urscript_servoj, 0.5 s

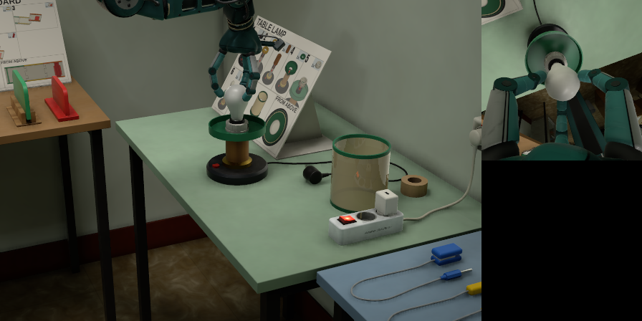R joints -1 47 47 17 -74 138, 623 18 1005, -19 -16 -97, -72 -64 25, 57, tips 0 -37 152, 34 19 152, -30 18 152. Torso joints 840. Base. Camera -141 -1592 1605, 40 83 -40, 90 -43 0
servoj([-0.0193, 0.8159, 0.8139, 0.2987, -1.2979, 2.4052])
rq_move(156)
set_thumb([0.000, -0.037, 0.152])
set_index([0.034, 0.019, 0.152])
set_middle([-0.030, 0.018, 0.152])
set_torso([0.840])
set_base([0.000, 0.000, 0.0000])

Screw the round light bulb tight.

servoj([-0.1642, 0.8044, 1.0025, 0.2887, -1.4622, 2.4611])
rq_move(72)
set_thumb([0.000, -0.062, 0.153])
set_index([0.058, 0.033, 0.152])
set_middle([-0.054, 0.031, 0.152])
set_base([0.000, 0.000, 0.0002])
